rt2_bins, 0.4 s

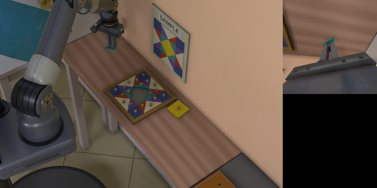R 490 367 65, 1 0 -100, -55 84 0, 9. Base. Camera -40 -1082 1496, 28 59 -76, 90 -43 -1

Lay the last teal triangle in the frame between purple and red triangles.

0 124 53 128 129 129 86 254 128 128 128
